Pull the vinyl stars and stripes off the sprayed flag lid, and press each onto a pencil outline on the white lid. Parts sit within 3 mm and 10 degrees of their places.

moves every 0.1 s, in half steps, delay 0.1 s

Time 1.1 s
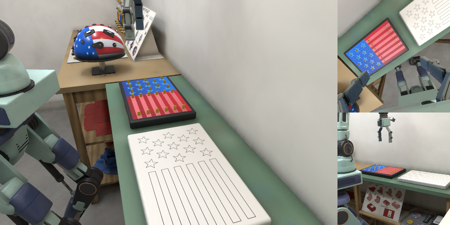C530 R474538433500600500493500400138e390446417

hold
B500498504
B501492514
B503484528
B504477541
B505472551
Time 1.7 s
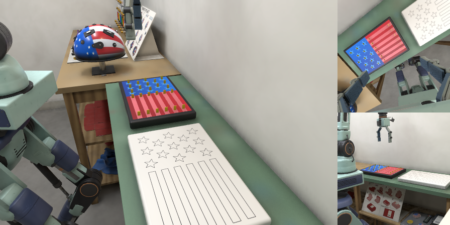C530 R472538435500600500503499400138e390447413

B506469557
B506468559
B506469558
B505472552
B504477543
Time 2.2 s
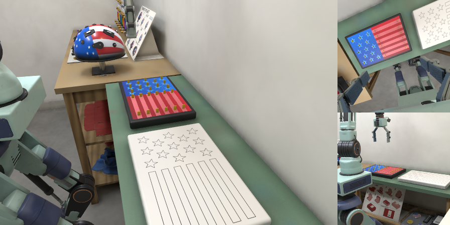C530 R469538440500600500522499402138e393447401

B503483531
B501491517
hold
hold
hold
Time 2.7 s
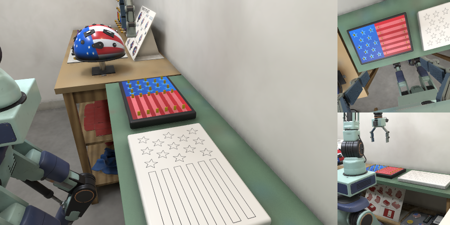C530 R467538441500600500528500404138e394447398

hold
hold
hold
R496518514500500500460
R493536530500500500460
R492558545500500500460
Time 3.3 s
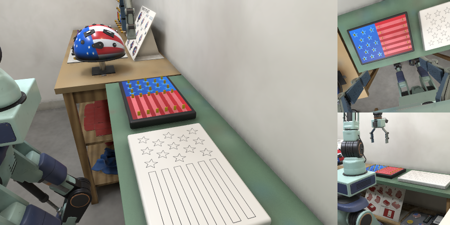C530 R466541444500600500528500404125e395447399

R490572554500500500460
R488584559500500500460
R488592559502498499460
R488598552502498499460
R491600543502500499460
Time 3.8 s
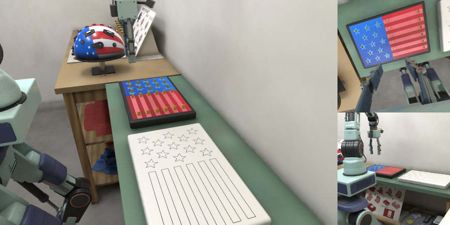C530 R464565459500600499528499404054e405451411

R492598534502500499470
R494590525
R496572514
R498552507
R498526501
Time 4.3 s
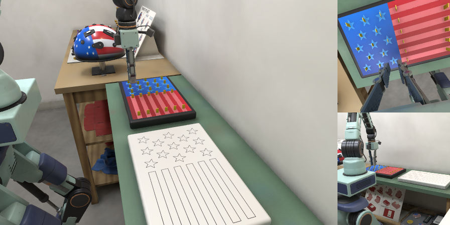C530 R462587465500600500528500404024e413458422

R500508500
hold
hold
hold
R499514498
R499528498
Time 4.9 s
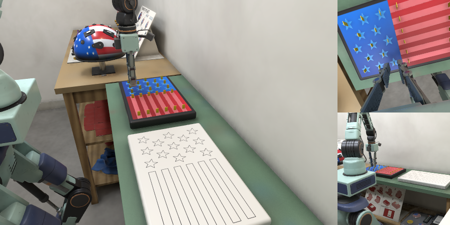C530 R462588465500600500529500404024e414459422

R497532499
R500526500
R500520500
R500514500
hold
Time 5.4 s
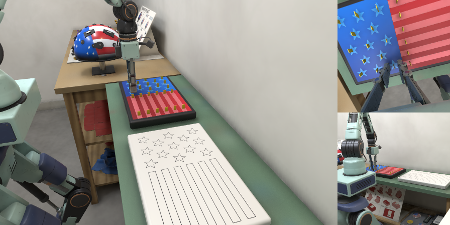C530 R462595465500600500529500404024e417461425

hold
R500500500500500500476
hold
hold
hold
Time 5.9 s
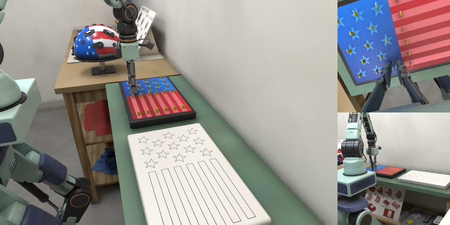C530 R462595465500600500529500404004e417461425

hold
hold
hold
hold
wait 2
R500476500
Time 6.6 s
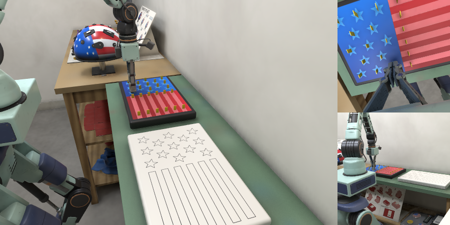C530 R462595465500600500529500404000e417461425

R502454493
R508442472
R516446444
R521458417
R528474400
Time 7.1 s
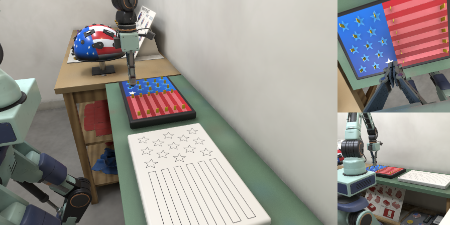C530 R465582454500600501529501404000e411454415

R530488391
R529496389
R529498389
R529500389
R529500389
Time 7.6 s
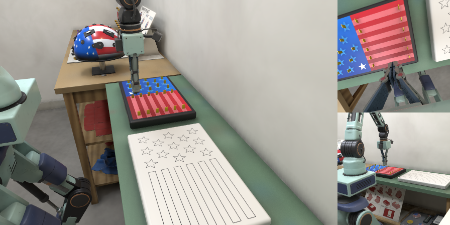C530 R472581427500600501529501404000e411452403

R532500391
R530500391
R529500389
R529500389
R530500391
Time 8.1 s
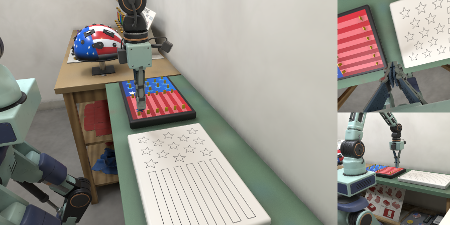C530 R479580397500600501529501404000e415452395

R530504391
R530508391
R527516396
R525522408
R519526431
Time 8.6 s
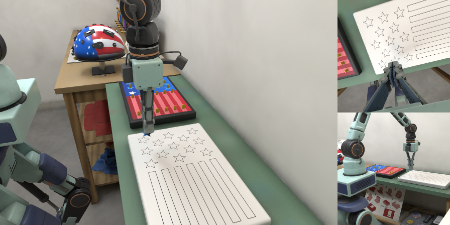C530 R487584366499600501528501404000e425456386

R512524454
R505514477
R502506493
hold
hold
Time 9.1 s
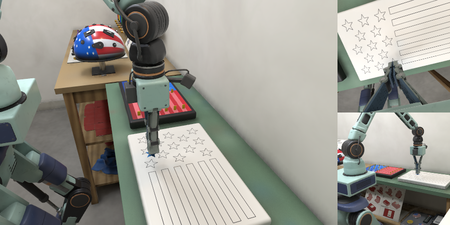C530 R489587359500600500528500404000e429459384

R496514501
R492530502e515510506
R496534501
R498528501
R499522498
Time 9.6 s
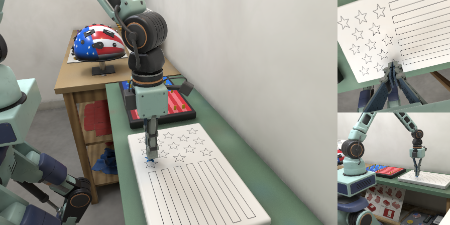C530 R488594360500600500529500404000e432461384

R500518500
R500512500
hold
hold
R500506500500500500518
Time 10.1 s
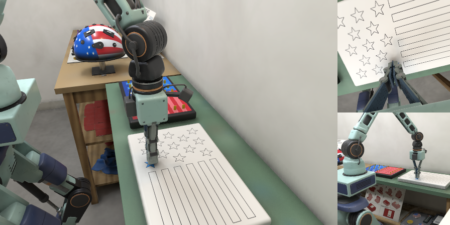C530 R488595360500600500528500404000e433462384

hold
hold
hold
hold
hold
R500488500
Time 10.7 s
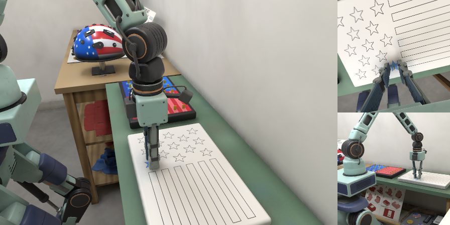C530 R488596360500600500528500404024e433462384

R501466502
R497452516
R488452542
R481462569
R475476592
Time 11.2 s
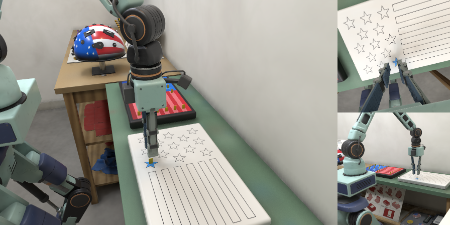C530 R487586366500600500528500404024e424456388

R473488605
R470494609
R470498609
R471500611
R471502611
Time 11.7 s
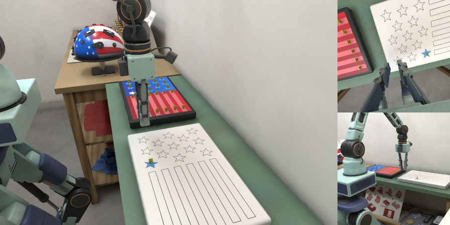C530 R479584394500600500528499404024e416453397

R472500612
R471500611
R470500609
R470500609
R473500610
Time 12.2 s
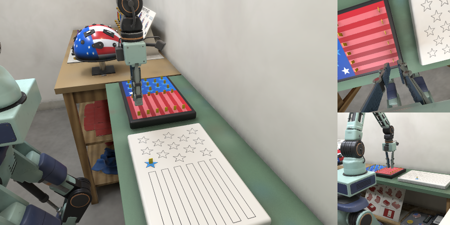C530 R471584428500600499528499404024e412453406

R471500611
R471500611
R470502609
R471504611
R472512606
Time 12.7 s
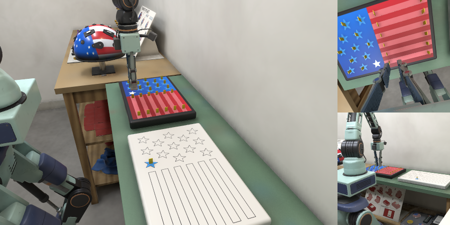C530 R463584458500600499528499404024e412456418

R473520599
R479524578
R485526557
R490520535
R496510514
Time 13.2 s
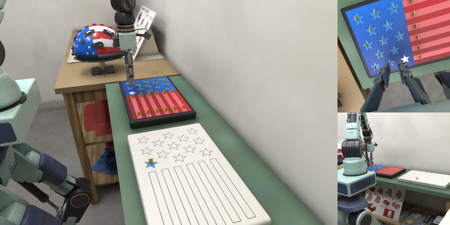C530 R458590477500600499528499404024e414462429

hold
R500500500500500500500
hold
R500500500
R502508499
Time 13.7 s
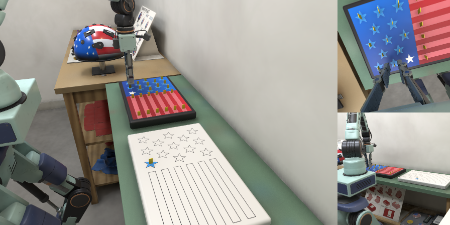C530 R458590477500600500528499404024e414462430

R502522499
R500526500
R500518500
hold
R500504500
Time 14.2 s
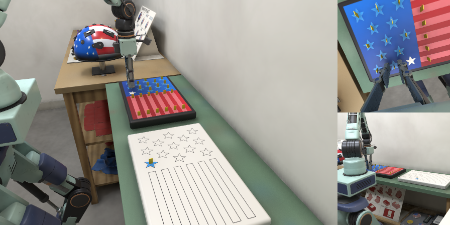C530 R458595477500600499528499404024e415464432

R500500500500500500476
R500500500
hold
hold
hold
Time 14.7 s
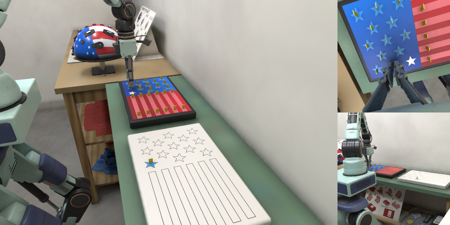C530 R458595477500600499528499404000e416464432

hold
R500478500
R502456493
R507448470
R515456443
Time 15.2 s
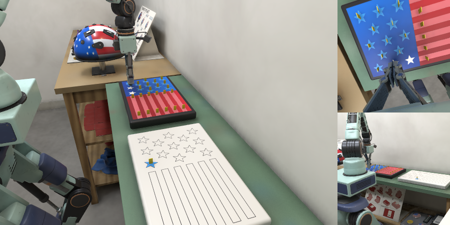C530 R459588475501600500528500404000e413460427

R523470415
R526482399
R528492392
R529496389
R529498389
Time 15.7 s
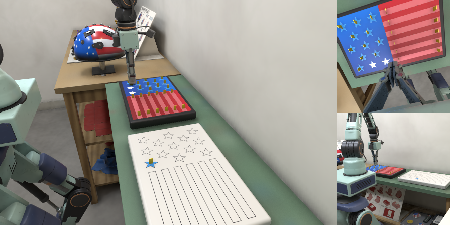C530 R466583448500600500528500404000e411454413

R528500392
R527500390
R529500389
R529500389
R528500388
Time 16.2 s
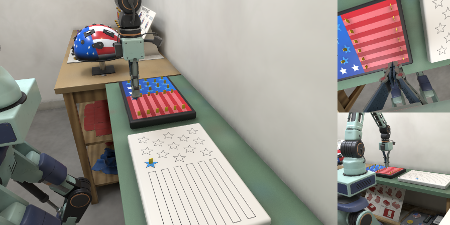C530 R473583418500600500528500404000e412452402

R529500389
R529500389
R528504392e523506480
R528508392
R528516398
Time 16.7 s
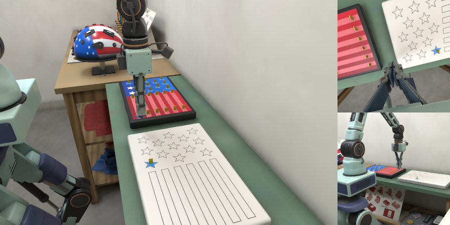C530 R480583391499600500528500404000e418453395

R523522410
R517526431
R512524452
R507516477
hold
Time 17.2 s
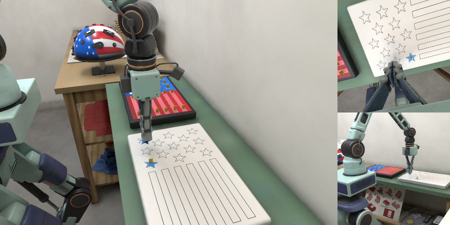C530 R484589372500600500528500404000e426457389

hold
hold
R500516500
R500532500
R500534500
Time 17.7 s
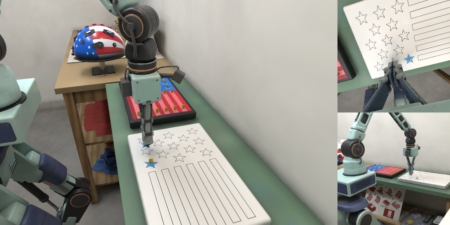C530 R484592372500600499528500404000e428458389

R499524503500498500500
hold
R500506500
hold
hold
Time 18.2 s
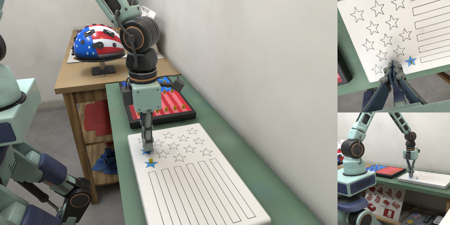C530 R485595372500600499529500404000e430459389

R501506502500500500518
hold
hold
hold
hold
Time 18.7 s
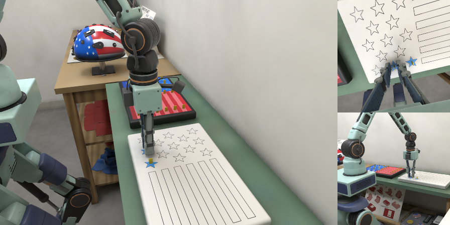C530 R485596372500600499529500404024e430460389

hold
R500488500
R500466500
R494452515
R488452542
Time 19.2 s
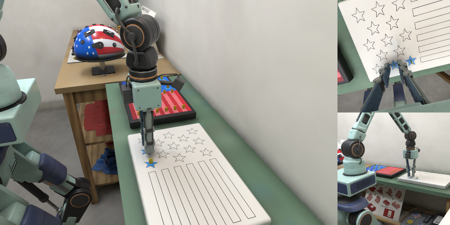C530 R484590373500600499529500404024e425457390

R483464571
R476476594
R472488606
R469494611
R471498611
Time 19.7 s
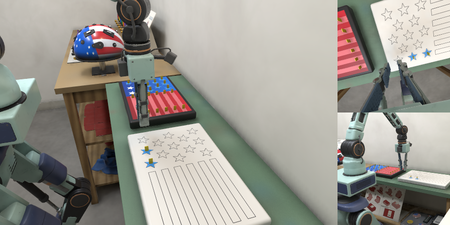C530 R478584398500600499529499404024e415452398

R471500611
R471500611
R470500609
R471500611
R472500612
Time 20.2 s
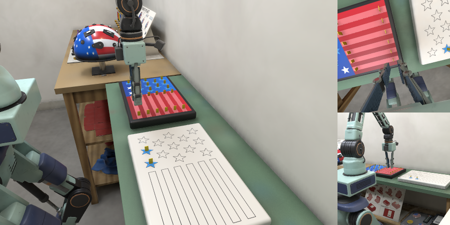C530 R470584428500600499529499404024e412452407

R471500611
R471500611
R471502611
R471500611
R471502611
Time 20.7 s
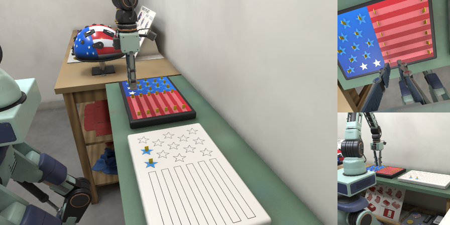C530 R463584458500600499529499404024e411456418

R471506611
R472512606
R473518597
R478524581e500530552
R486528559
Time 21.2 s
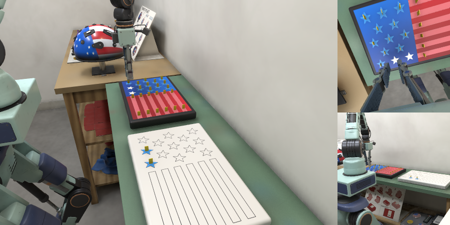C530 R456588485500600499529499404024e412463433

R492520534
R496508514
R499502503
hold
hold
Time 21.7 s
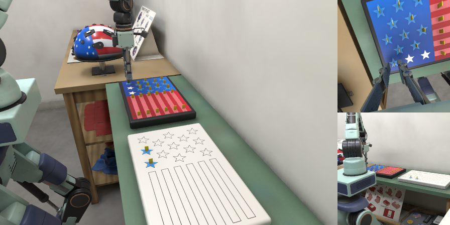C530 R455590490500600499529499404024e412466437

hold
R500514500
R502526499500502500500
R502526499
R500514500
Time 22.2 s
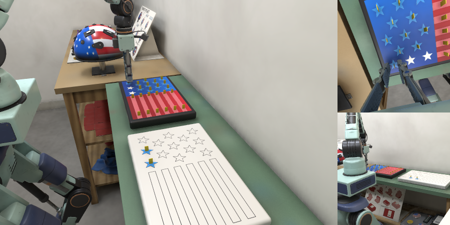C530 R455595490500600499528499404024e414467438

hold
R500502500
R500500500500500500476
hold
hold
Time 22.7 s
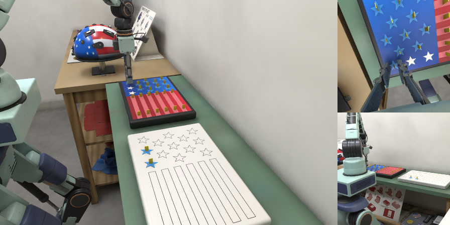C530 R455595490500600499528499404008e414468438

hold
hold
hold
hold
hold
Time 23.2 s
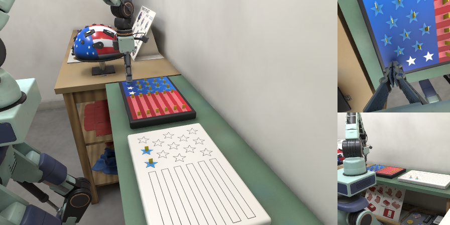C530 R455595490500600499528499404000e414468438

R501478497
R502456493
R507448470
R515456443
R523470417
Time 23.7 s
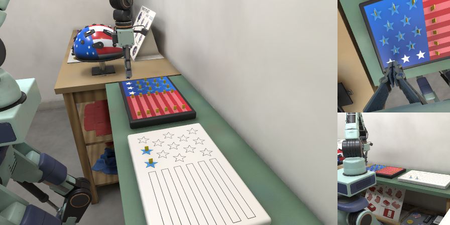C530 R457585481500600500528500404000e411462431

R526480399
R527490390
R527496390
R529500389
R530500391500500500500
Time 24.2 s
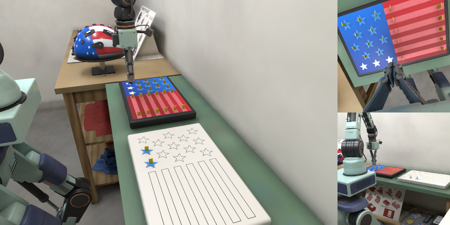C530 R464583455500600500528500404000e411455416

R527500390
R528500392
R528500392
R529500389
R529500389
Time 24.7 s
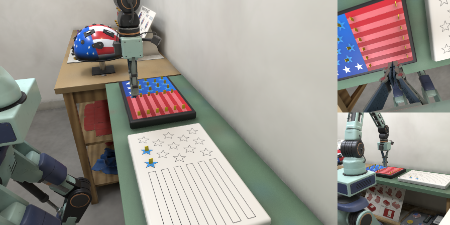C530 R472583422500600501528501404000e411452404

R528502392
R529504389
R528508392
R526514399
R523522410
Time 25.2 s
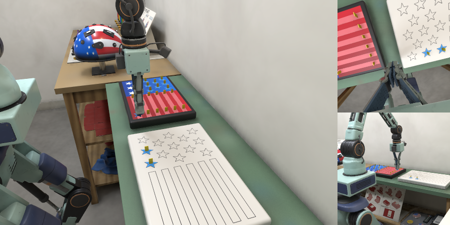C530 R479585393499600501528501404000e416453396

R517526431
R512526452
R507514477
R502504493
hold
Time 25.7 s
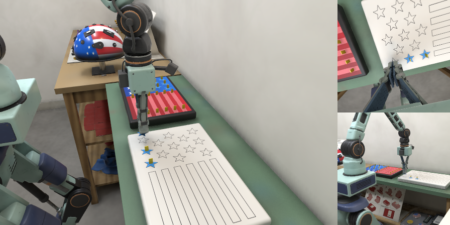C530 R481589385500600500528500404000e422455393

hold
R500518500
R500534500
R503534501
R501522502
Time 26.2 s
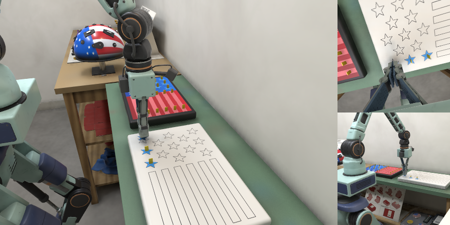C530 R481595385499600500528500404000e426457394

R500510500
hold
hold
R498506501500498500518
hold
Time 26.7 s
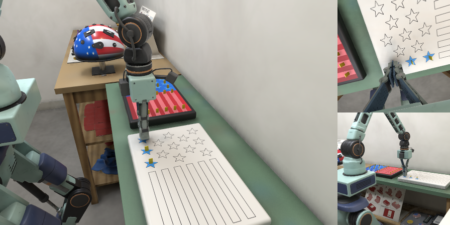C530 R481596385500600500529500404011e426457393

R500504500500500500500
hold
hold
hold
R500488500
R500468500
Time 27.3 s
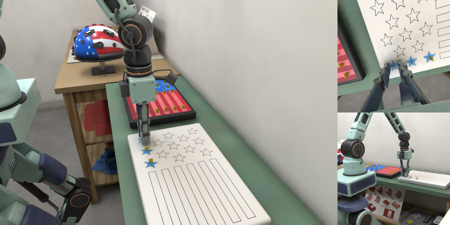C530 R481595385500600500529500404024e426457393

R498454513
R495452535
R491462564
R489476588
R487486601
